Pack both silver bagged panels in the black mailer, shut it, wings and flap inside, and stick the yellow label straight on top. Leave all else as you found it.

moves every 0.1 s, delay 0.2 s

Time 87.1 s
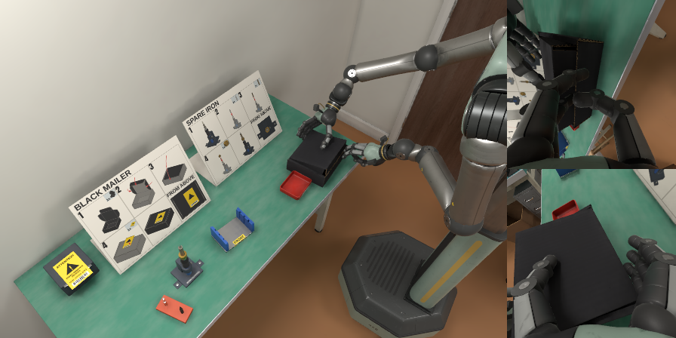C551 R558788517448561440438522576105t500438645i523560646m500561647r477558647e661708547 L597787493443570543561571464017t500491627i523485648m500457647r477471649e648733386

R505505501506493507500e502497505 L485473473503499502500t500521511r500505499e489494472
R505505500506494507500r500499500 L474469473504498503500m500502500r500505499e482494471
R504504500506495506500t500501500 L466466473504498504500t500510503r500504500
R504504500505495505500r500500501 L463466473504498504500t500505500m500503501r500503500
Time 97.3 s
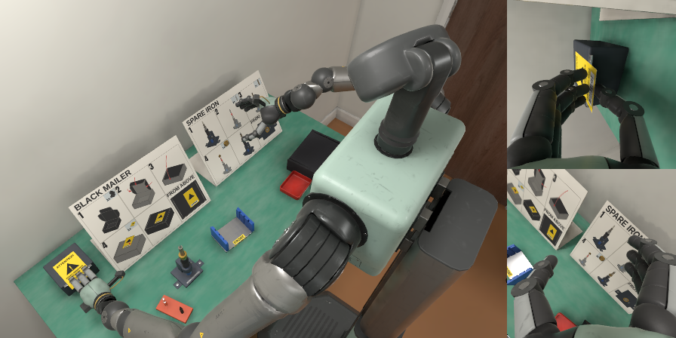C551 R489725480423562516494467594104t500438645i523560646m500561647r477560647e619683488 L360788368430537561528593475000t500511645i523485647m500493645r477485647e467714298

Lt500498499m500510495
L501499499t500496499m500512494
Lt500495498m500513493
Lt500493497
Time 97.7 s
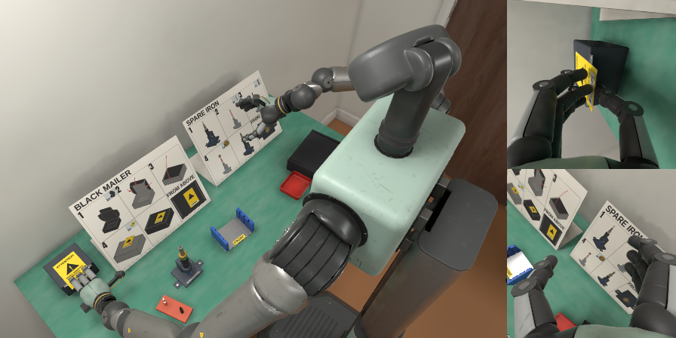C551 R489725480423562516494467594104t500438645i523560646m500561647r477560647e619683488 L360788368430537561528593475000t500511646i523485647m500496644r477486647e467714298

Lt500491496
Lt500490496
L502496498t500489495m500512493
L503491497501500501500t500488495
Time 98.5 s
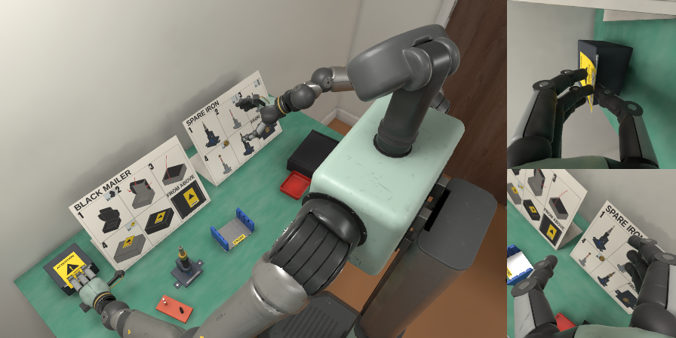C551 R489725480423562516494467594104t500438645i523560646m500561647r477560647e619683488 L361783367429535562526594477000t500509645i523485647m500496644r477486647e468713292

L510456499500499501500t500502500m500505498e501483467
L516451499499498501500m500506497
L522448499498498500500t500499500m500507497
L525444499498498501500t500496499
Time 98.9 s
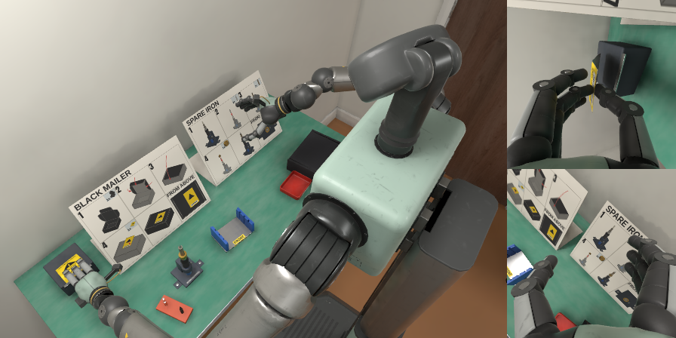C551 R489725479423562516494467594104t500438645i523560646m500561647r477560647e619683488 L365766366428535561526594477000t500512645i523485647m500497643r477486647e469705277

L527445500498498501500
L528444501498498501500
L528447502498498501500t500497499m500499500e495463478
L529452505t500495498
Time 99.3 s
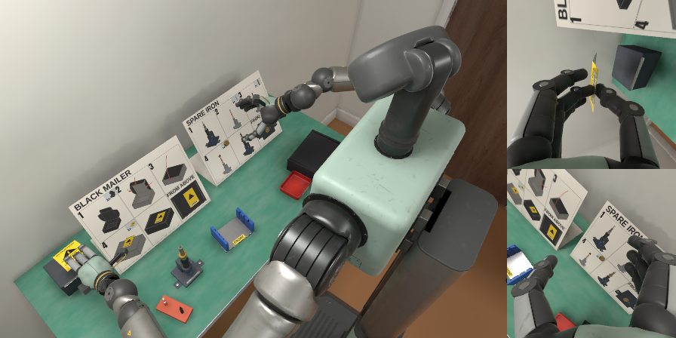C551 R489725479423562516494467594104t500438645i523560646m500561647r477560647e619683488 L377740366426537556526593474000t500512646i523485647m500498643r477486647e470691262

L534466513499500500500t500493498
L540480522500501499500t500492497
L545490529500503499500t500491497m500503500
L548497534500504499500m500506499
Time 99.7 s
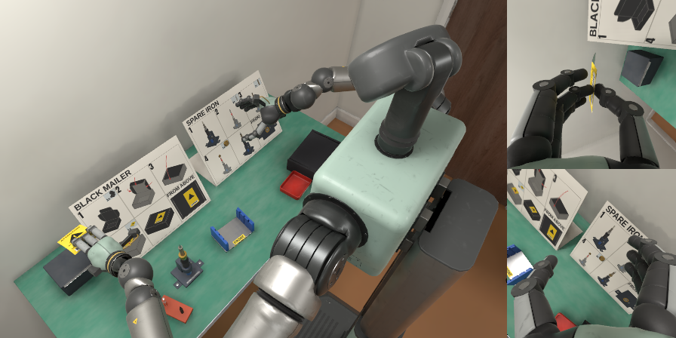C551 R489725479423562516494467594104t500438645i523560646m500561647r477560647e619683488 L392725371426538555527592473000t500510645i523485647m500495644r477486647e469682258

L548500535501504499500
L548501535501504499500
L549501535501505499500e513539524
L549501535501505499500e515539528
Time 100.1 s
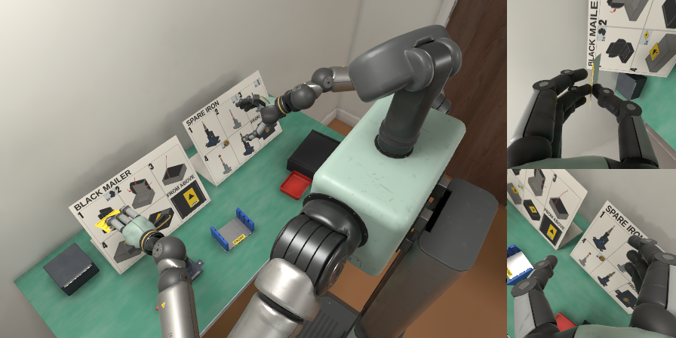C551 R489725480423562516494467594104t500438645i523560646m500561647r477560647e619683488 L413724387430539559527592472000t500508645i523485647m500494645r477486647e473697264

L549500535501505499500
L548500534500504499500
L549501534501504499500
L548501533501505500500
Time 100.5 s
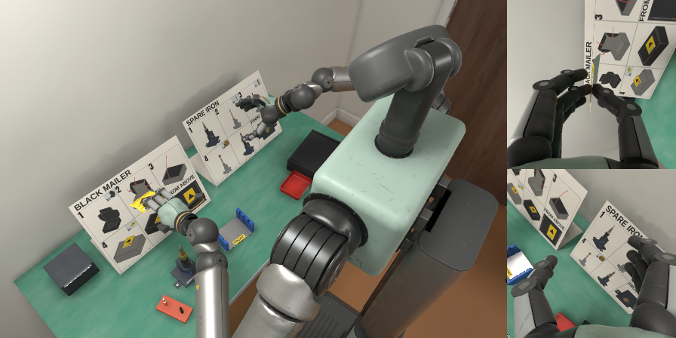C551 R489725480423562516494467594104t500438645i523560646m500561647r477560647e619683488 L434725402435540564527592471000t500508645i523485647m500494645r477486647e482715278

L540501526501505501500
L528500517502504501500
L515500508
L504500501501501500500
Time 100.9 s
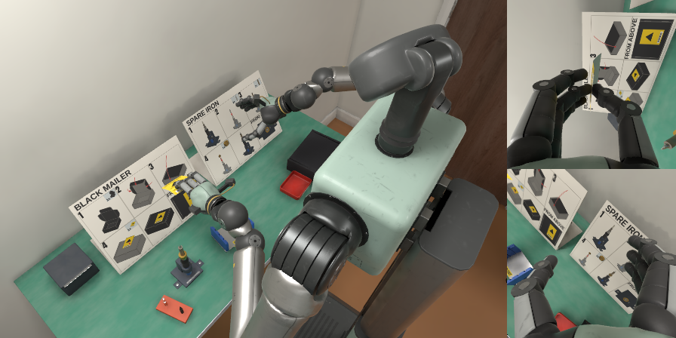C551 R489725480423562516494467594104t500438645i523560646m500561647r477560647e619683488 L450725414439539569525592471000t500508645i523485647m500494645r477486647e494727291

hold
L500499498
hold
B499496500
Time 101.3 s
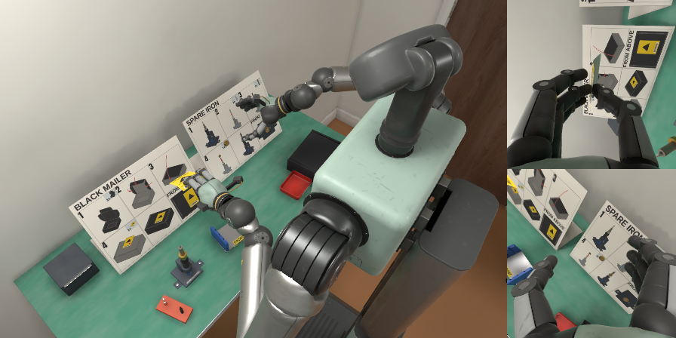C551 R489725480423562516494467594104t500438645i523560646m500561647r477560647e619683488 L452725415440538570525593472000t500508645i523485647m500494645r477486647e495727291

B496489501
B493480502
B491472502
B488465503
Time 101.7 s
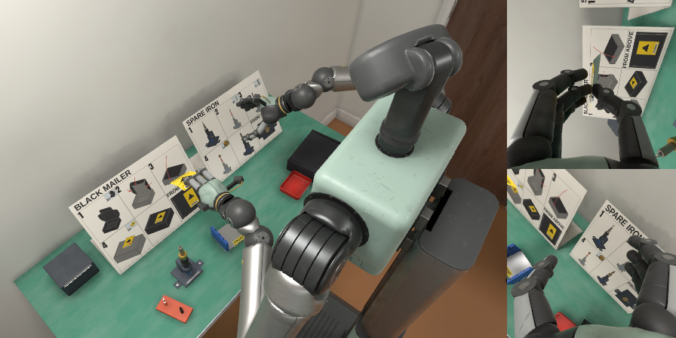C551 R491725481423562516493467594104t500438645i523560646m500561647r477560647e623683491 L454725416440538570525593472000t500508645i523485647m500494645r477486647e499727294

B486459503
B484452504
B483447504
B481444505
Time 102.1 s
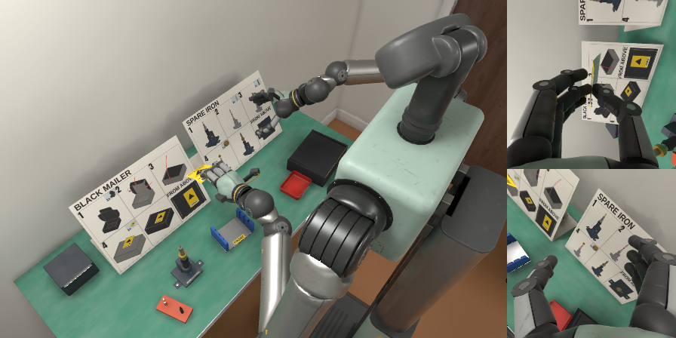C551 R505725490423562516493467594104t500438645i523560646m500561647r477560647e637683502 L469725425439538570525593472000t500508645i523485647m500494645r477486647e515727304

B479439505
B479437505
B479436505
B478436505
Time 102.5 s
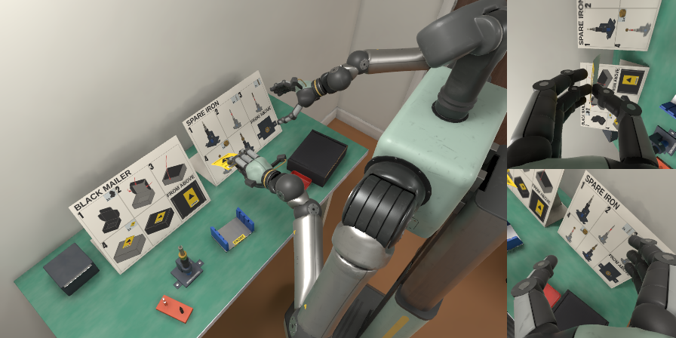C551 R525725504423562514491467594104t500438645i523560646m500561647r477560647e658683518 L490725439438538569525593472000t500508645i523485647m500494645r477486647e539727318

B478435505
B479436505
B480439505
B481444505
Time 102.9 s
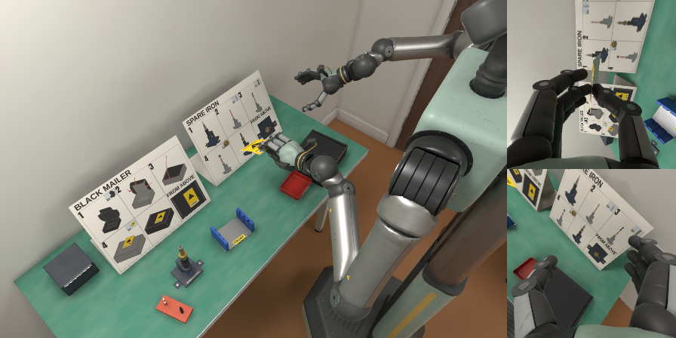C551 R548725521422562513490467594104t500438645i523560646m500561647r477560647e681683536 L514725455437538568526593473000t500508645i523485647m500494645r477486647e565727335

B482448504
B484453504
L499500497 B486458503
B489466503
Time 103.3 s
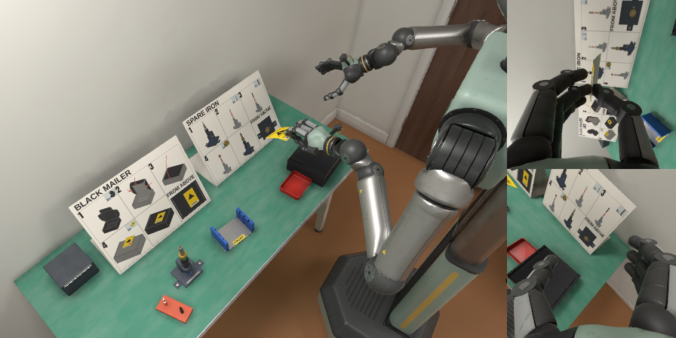C551 R568725535422562512488467594104t500438645i523560646m500561647r477560647e698683551 L534725469436538567526593473000t500508645i523485647m500494645r477486647e585727348

B491473502
B493481501
B496489501
hold
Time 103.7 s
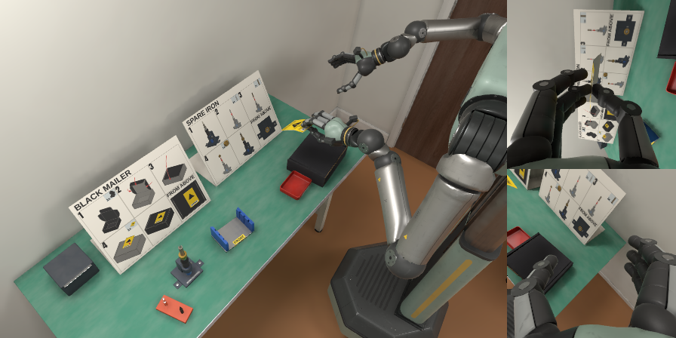C551 R579725544422561511488467594104t500438645i523560646m500561647r477560647e708684560 L546725477435538566526593473000t500508645i523485647m500494645r477486647e596727355

hold
hold
hold
hold
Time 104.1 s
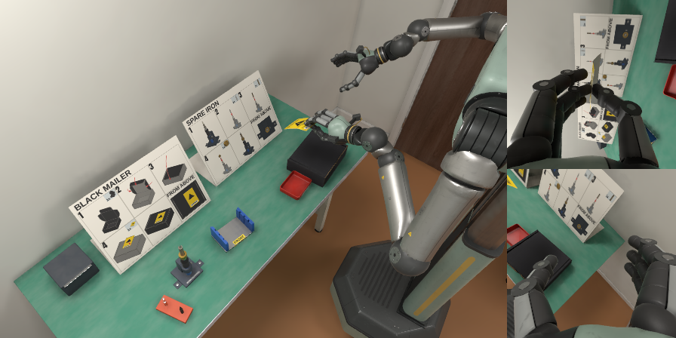C551 R579725544422562511487467594104t500438645i523560646m500561647r477560647e708683560 L547725477435538566527593473000t500508645i523485647m500494645r477486647e597727356

hold
hold
hold
hold
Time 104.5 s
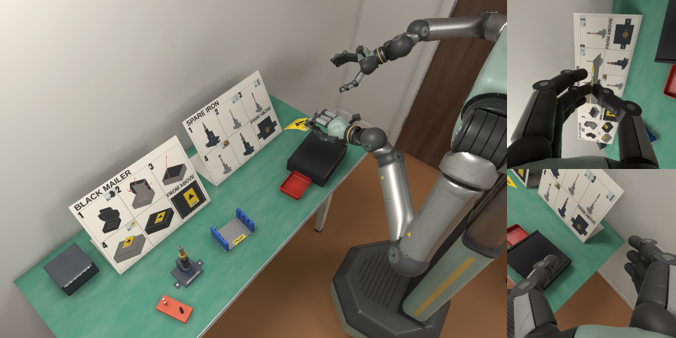C551 R580725544422562511488467594104t500438645i523560646m500561647r477560647e709683560 L547725477435538566526593473000t500508645i523485647m500494645r477486647e597727356

R498507497503494501500t500503500i500497500m500498500r500498500 L505508503500499500500
R496516496505487502500t500506500i500494500m500495500r500495500 L510519509500498499500
R494524495508480502500t500509500i500491500m500491500r500491500 L515529516499496499500
R492530493510475502500t500510500i500489500m500489500r500489500 L518536520499495499500
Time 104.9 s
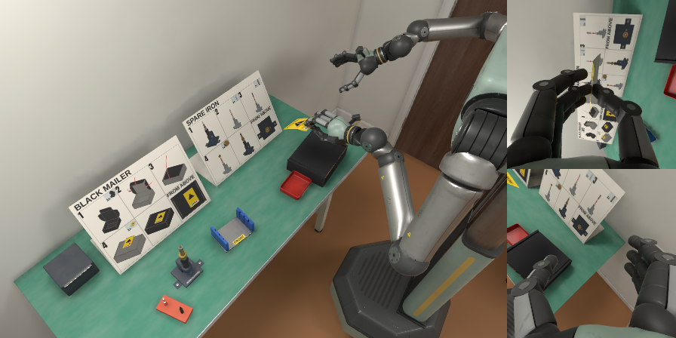C551 R579728543421561508481464592103t500439645i523559646m500560647r477559647e710684559 L548728478435538566527593474000t500508645i523485647m500494645r477486647e601729359

R490534493511472503500t500508500i500488500m500489500r500489500 L520541522499494499500
R488535492511471504500t500507500i500488500m500489500r500489500 L521543522499494499500
R488534491511472503500t500506500i500488500m500488500r500488500 L521541522499495498500
R488536490511471503500t500506500i500488500m500488500r500488500 L521542522499495498500e520505532
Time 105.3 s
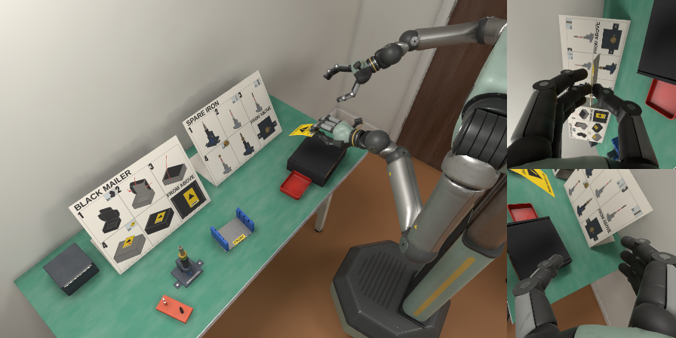C551 R574743540421558482448449569079t500449645i523544646m500546647r477545647e706690558 L557747489430540559531592474000t500508645i523485647m500494645r477486647e613734372

R488535490512470503500t500508500i500488500m500488500r500488500 L520541521498494499500e518503533
R488534491512472503500t500509500i500495500m500489500r500490500 L518538519499495499500
R488533491511472503500t500509500i500495500m500495500r500495500 L516531516499496498500
R489532491511473502500t500510500i500496500m500495500r500496500 L512523511
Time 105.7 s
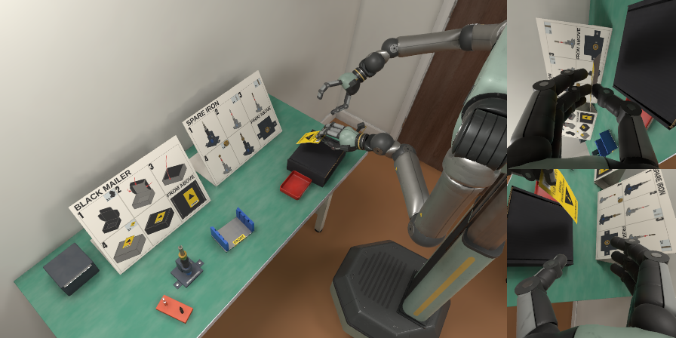C551 R570757536429559461429439536061t500455645i523532646m500534647r477533647e690695557 L565763498427542553534591475000t500508645i523485647m500494645r477486647e622735386

R491526492509478502500t500511500 L506511505500499499500
R493518494507484501500t500505499m500495499r500495499
R497509495504491500500t500501500m500499500r500499500 L501499498
Rt500502500
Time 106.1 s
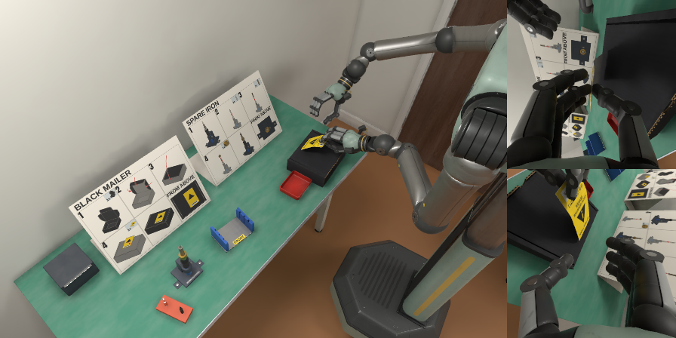C551 R565771533444563446425434500045t500466645i523528646m500528647r477529647e671695556 L568771503425544551536590476000t500508645i523485647m500494645r477486647e625735391

R502500499t500503500i500499500m500499500r500499500
Rt500511498i500495499m500495499r500495499
Rt500502500i500501500m500501500r500501500 L501500499
Ri500501500m500502500r500502500 L501503497499500499500
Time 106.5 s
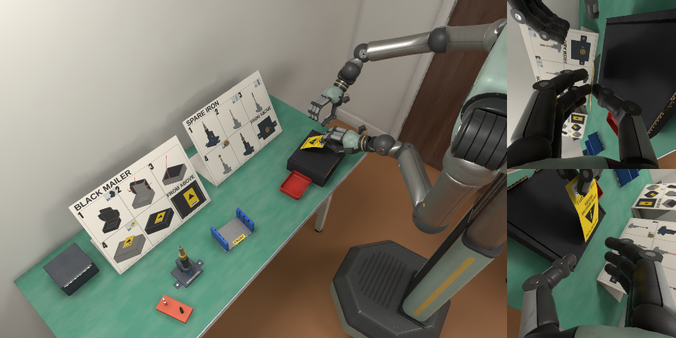C551 R565772533447564445425434495039t500470645i523527646m500526646r477526646e670694555 L569771502426544551536590476000t500508645i523485647m500494645r477486647e625735391

R499499497 L501507495
R498500494501500500500 L503511494498500498500
R496501490501499500500 L504513493497500496500
R492503483502498499500 L504512494497500494500
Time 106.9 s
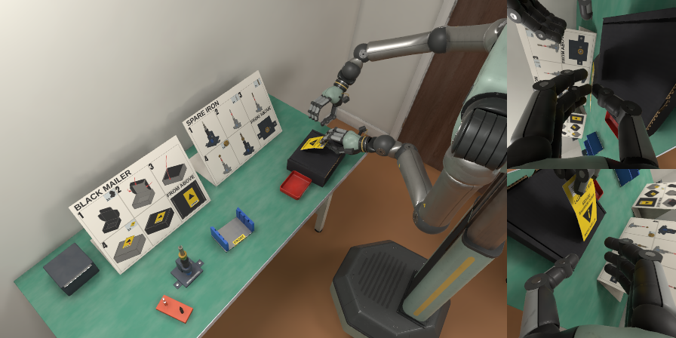C551 R564773532447565445425434494040t500471645i523527646m500528646r477528646e669695555 L569775501427546550538589474000t500508645i523485647m500494645r477486647e626735391

R488506476502498498500 L503512496496500493500
R486507472503498497500 L502511497495501493500
R485507471503498498500 L502510497495500493500
R486508472503498498500 L503509496496500494500
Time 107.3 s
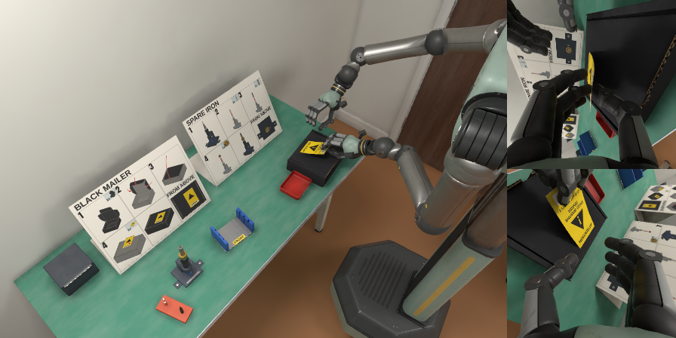C551 R561775525450567445424436491040t500470645i523527646m500528646r477528646e664697552 L571780500431555547545584469000t500508645i523485647m500494645r477486647e627735391

R489509476502499498500e481502491 L503507497497500495500
R492509482 L502504498498500496500
R495511487501500500500 L501502499
R498513490 L501500499499500499500
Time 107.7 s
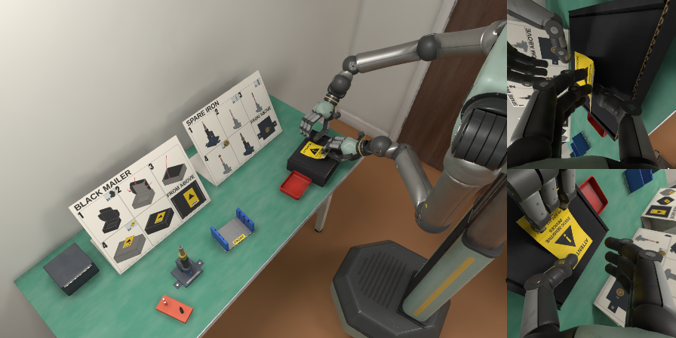C551 R555779514453570446422438487040t500470645i523527646m500528646r477528646e657698548 L572784499436563544552578465000t500508645i523485647m500494645r477486647e627735392

R500512492
R500510493
R500507495
R500506496 Lt500502500m500504497
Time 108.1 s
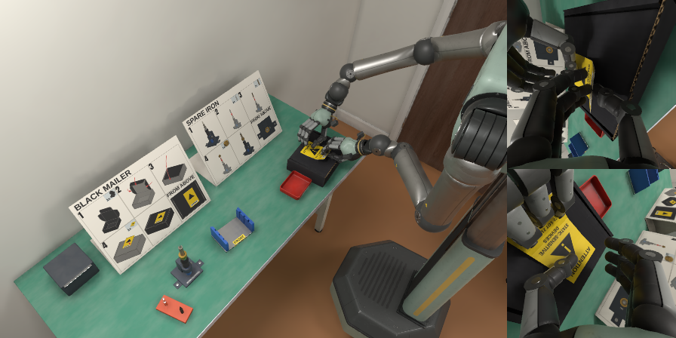C551 R554784510453570446422438487038t500472644i523527646m500528646r477528646e655701545 L572784499437565543553576464000t500508645i523485647m500494645r477486647e627735392

Rt500495502 Lt500504500m500507496
Rt500493502 Lt500505500m500508496
Rt500491503 Lt500503499m500509495
Rt500490503 Lt500500498m500509495
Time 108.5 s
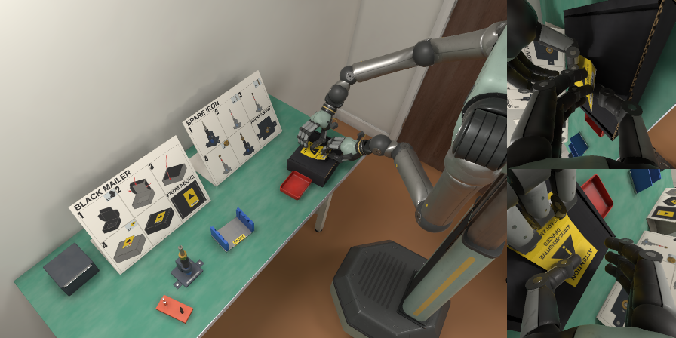C551 R554786510453571447422438487034t500476643i523527646m500528646r477528646e654701545 L572784499437565543553576464000t500511645i523485647m500496643r477486647e627735392

Rt500489503 Lt500495498m500507496
Rt500488503 Lt500494497i500493499m500491502r500493499
Rt500487503 Lt500491497m500491502
Rt500487503 Lt500489497i500492500m500491503r500492500
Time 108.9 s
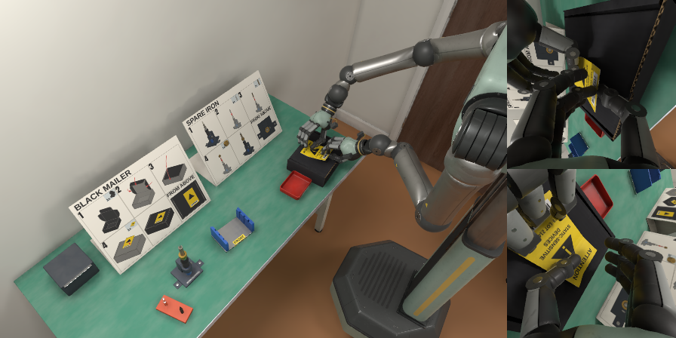C551 R553785510453570447422438487035t500475644i523527646m500528646r477528646e654701545 L572784499437565543553576464000t500514645i523485647m500500641r477486647e627735393

Rt500486503 Lt500491498i500490501m500490503r500490501
Rt500485503 Lt500495500i500491501m500489503r500491501
Rt500485503 Lt500500502m500489502
Rt500484503 Lt500508504m500490501
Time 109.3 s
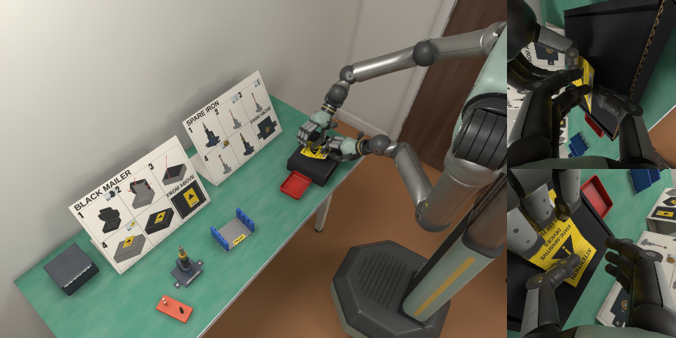C551 R553785510453570447422438487036t500474644i523527646m500528646r477528646e654701545 L572784499437565543553576464001t500505643i523474647m500486645r477474647e627735392

Rt500484503 Lt500514505m500491501
Rt500483502 Lt500516503m500491500
Lt500513500m500493500
Rt500483502 Lt500508498
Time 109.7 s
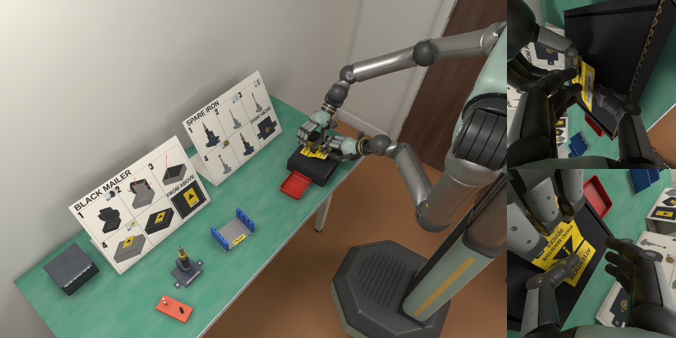C551 R553785510453570447422438487037t500473645i523527646m500528646r477528646e654701545 L572784499437565543553576464018t500512647i523471647m500476647r477471647e627735392

Rt500483502 Lt500499495
Rt500483502 Lt500490494
Rt500482502 Lt500484494
L502498497t500491500m500499500
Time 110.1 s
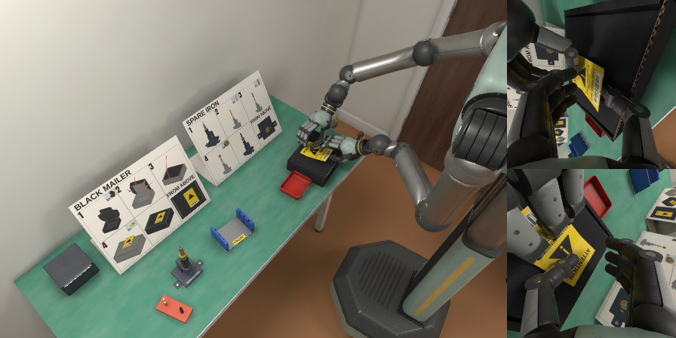C551 R553785510453570446422438487038t500472644i523527646m500528646r477528646e654701545 L572784499437565543553576464031t500519645i523471647m500471646r477471647e627735393

L503498496t500497502
L506497495t500502503m500499500
L508496494t500502502m500499500
Rt500483502 L510495492e502500493
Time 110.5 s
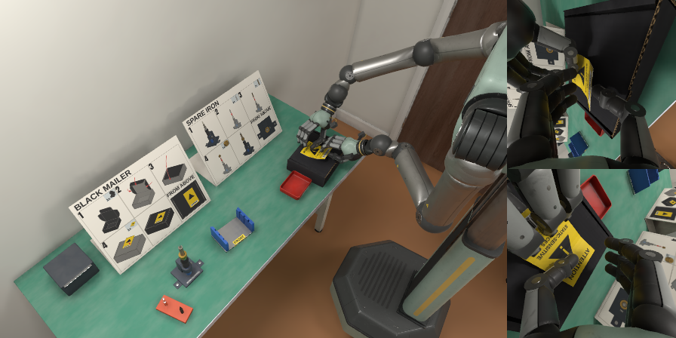C551 R553785510453570447423438487039t500471644i523527646m500528646r477528646e654701545 L574783498437565543553576464022t500510644i523471647m500470646r477471647e628735391

L512494491501500501500m500499500
Rt500484502 L516492488
L520490483501500501500
L518486478503502501500
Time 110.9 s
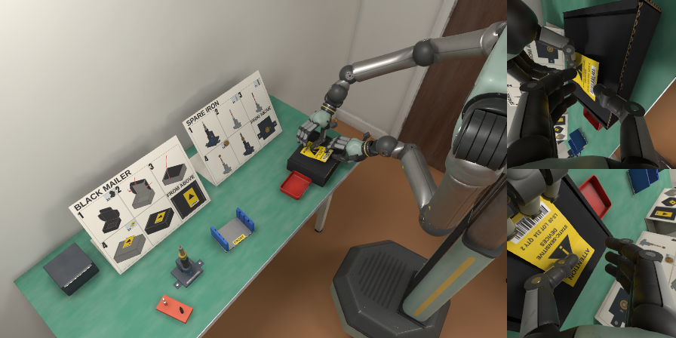C551 R553785510453570447423438487039t500471644i523527646m500528646r477528646e654701545 L578781495437564544553577464024t500511645i523471647m500469646r477471647e631735387

L512485473505504499500
L500485465507506496500e483495446
L491484460509508494500e467489432
L485482457510509494500e455478424
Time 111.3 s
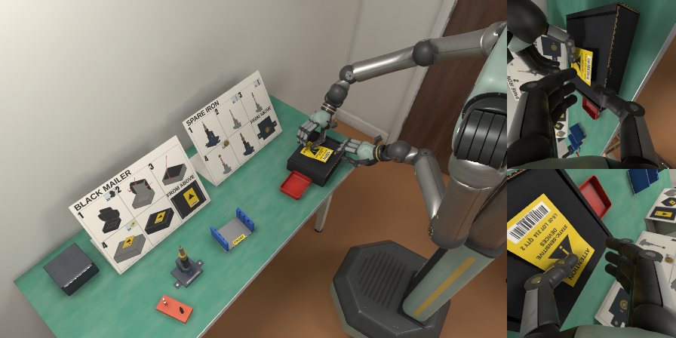C551 R553785510453570447423438487039t500471644i523527646m500528646r477528646e654701545 L585776484439562550552578466025t500511645i523471647m500469646r477471647e630733370

Rt500485502 L483483459510510494500e449468427
L486486466509509494500
L491490474507507495500
L495494486504504497500
